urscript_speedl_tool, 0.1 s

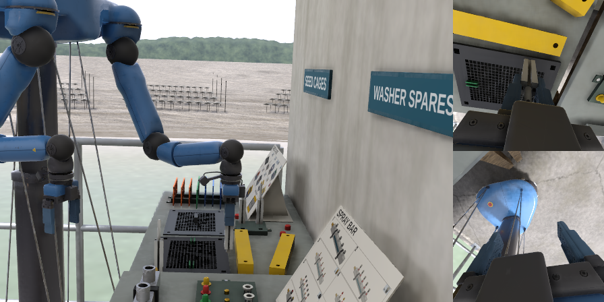R -458 464 1341, 0 100 0, -37 0 -93, 94. L 26 483 1483, 0 100 0, 4 0 -100, 25. Base. Camera 1459, 1 17 99, 100 -4 0

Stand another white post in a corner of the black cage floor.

speedl(in_tool([0.000, 0.000, 0.000, 0.00, 0.00, 0.00]), a=5) # right
rq_move(0) # right
speedl(in_tool([-0.045, 0.191, 0.061, 0.02, 0.00, -0.05]), a=5) # left
rq_move(216) # left
set_base([0.000, 0.000, 0.00])
